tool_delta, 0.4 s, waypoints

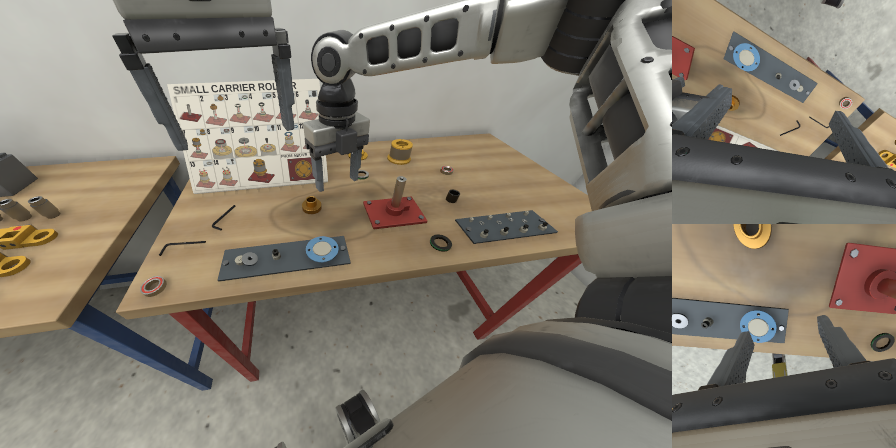R 3 265 407, 1 100 0, 88 0 47, 72. L -115 101 264, 0 100 0, -89 0 -45, 110. Base. Camera 421, 0 70 72, 100 0 0

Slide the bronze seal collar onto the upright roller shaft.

R583486569502500502483 L500500500500500500500
